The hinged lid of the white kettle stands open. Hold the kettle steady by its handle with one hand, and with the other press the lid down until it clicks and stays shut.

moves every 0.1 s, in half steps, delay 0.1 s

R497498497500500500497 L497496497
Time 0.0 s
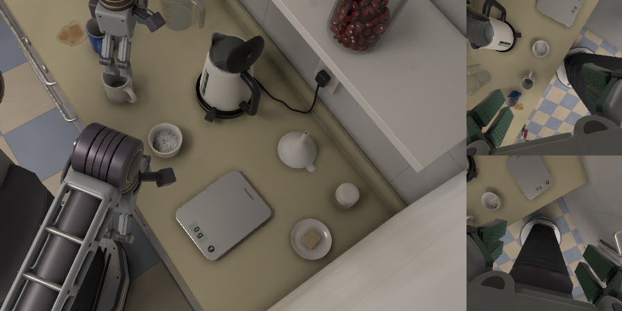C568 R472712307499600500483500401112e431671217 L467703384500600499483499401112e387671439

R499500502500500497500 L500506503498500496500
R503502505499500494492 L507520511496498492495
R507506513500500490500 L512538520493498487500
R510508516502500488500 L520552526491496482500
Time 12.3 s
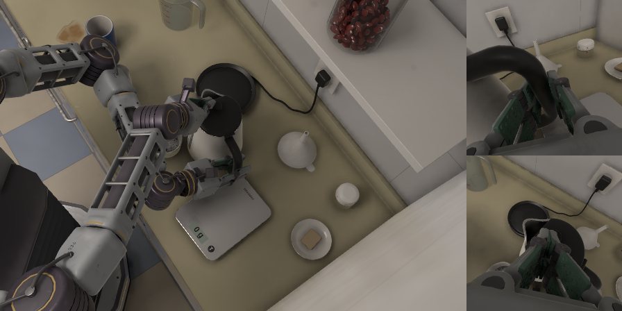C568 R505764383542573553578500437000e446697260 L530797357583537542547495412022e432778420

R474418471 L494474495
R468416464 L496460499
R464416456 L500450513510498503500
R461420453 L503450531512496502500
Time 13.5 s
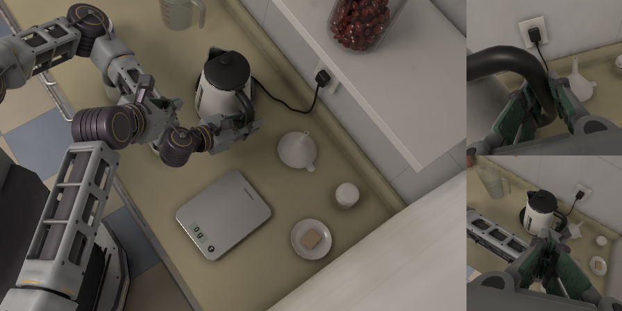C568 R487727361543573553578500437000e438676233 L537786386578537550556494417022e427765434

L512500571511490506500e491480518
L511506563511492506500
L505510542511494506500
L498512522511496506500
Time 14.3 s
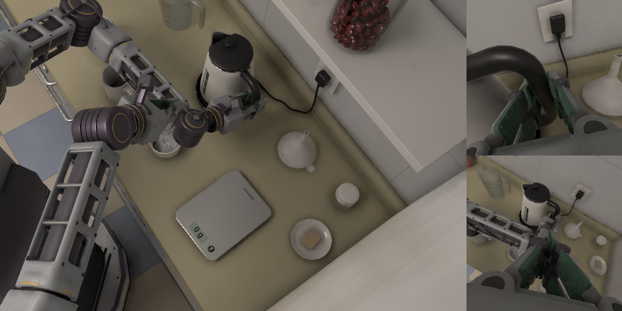C568 R488727361542573553578500437000e438676232 L541793403575536556561495421022e423761439

hold
L494490498506500505500
hold
hold
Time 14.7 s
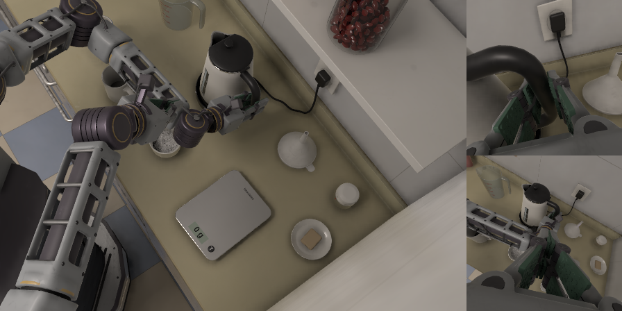C568 R488727361542573553578500437000e438676232 L541793403575537555561495421022e423761439

hold
L496490499
R495496496
hold
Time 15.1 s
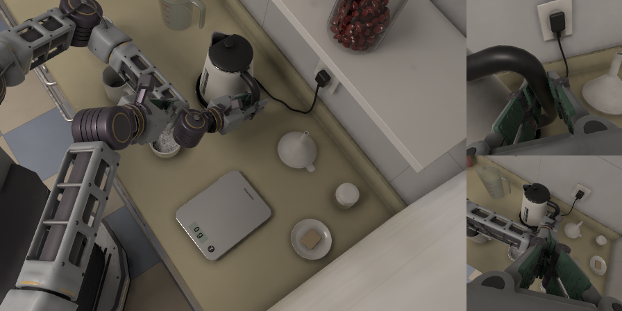C568 R488727361542573553578500437000e438676232 L541793403575537555561495421022e423761439

hold
L496496499498500499537
hold
R494496498 L494502498503500503500
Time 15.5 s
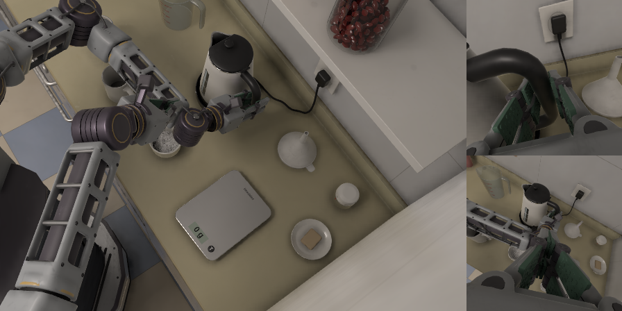C568 R487727361542573553578500437000e438676232 L541792404575537555561492421032e422761439

hold
hold
L498498499
L495496496
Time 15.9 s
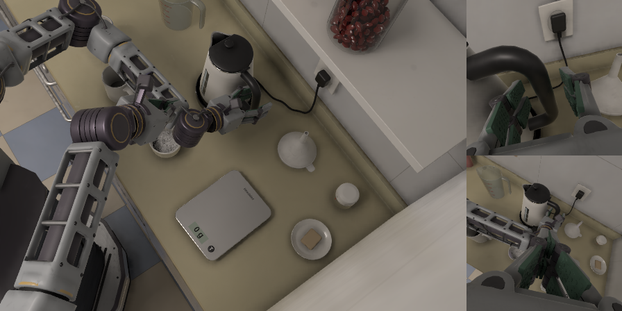C568 R487727361542573553578500437000e438676232 L541793403575537555561494421059e423761439

L488492490
L475486483
L464480474
L454474465
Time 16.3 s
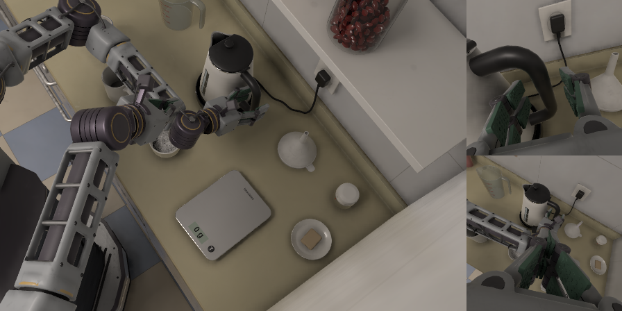C568 R487727361542573553578500437000e438676232 L538791401575537555561494421059e422761439

L444470458
L440468454
L443470459e503500500
Re498498506 L451474465e506500499
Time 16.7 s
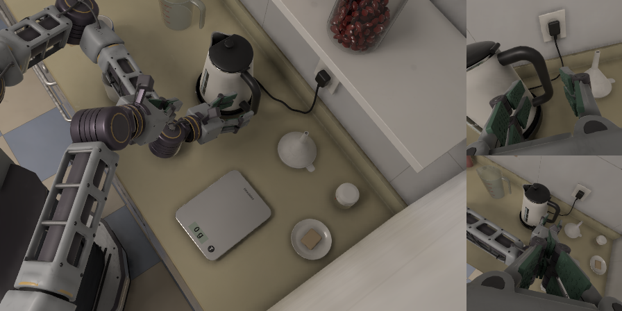C568 R487727361542573553578500437000e438676232 L524785391575537555561494421059e421760440

L466480475
L477486481
L488492490
hold
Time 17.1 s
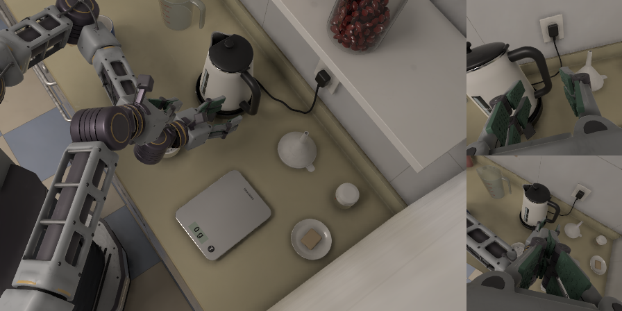C568 R487727361542573553578500437000e437675233 L519782387575537555561494421059e421761440

hold
hold
R497496497
hold
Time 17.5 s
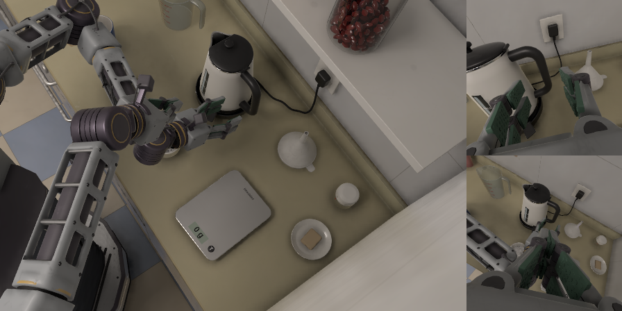C568 R487727361542573553578500437000e437675233 L519782387575537555561494421059e421761440

hold
hold
hold
hold
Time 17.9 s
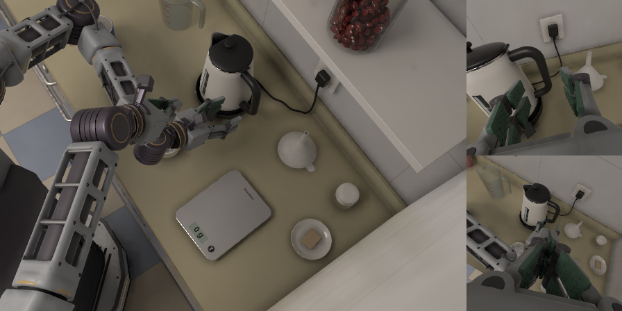C568 R487727361542573553578500437000e437675233 L519782387575537555561494421059e421761440

done
